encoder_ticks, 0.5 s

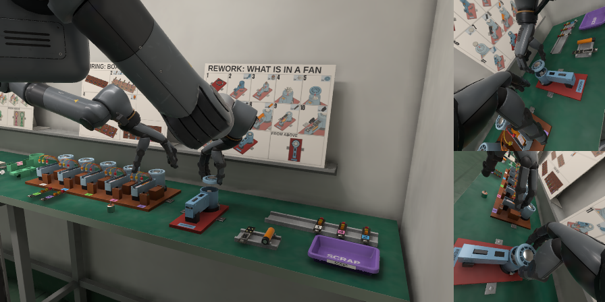R joints 39 10 -54 77 64 -64 -49, 477 129 112, 0 0 -100, -20 98 0, 49, tips 16 15 124, 27 81 125, 6 80 125, -14 42 57. L joints -28 55 -44 138 -22 -61 71, 318 190 149, 2 -1 -100, -100 -5 -2, 96, tips 17 13 122, 29 -106 123, 6 -107 125, -18 -107 121. Torso joints 803. Base. Camera 68 -716 418, 46 86 -23, 88 -47 2
2494,2161,1429,2929,2778,1315,1495,49,16,15,124,27,81,125,6,80,125,-14,42,57,1732,2674,1552,3619,1798,1357,2851,96,17,13,122,29,-106,123,6,-107,125,-18,-107,121,803,0,0,2048

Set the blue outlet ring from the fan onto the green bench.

2431,2199,1433,2979,2636,1407,1720,33,20,47,116,25,62,122,6,64,121,-13,43,56,1732,2674,1552,3619,1798,1357,2851,96,17,13,122,29,-106,124,6,-107,125,-18,-107,121,803,0,0,2048
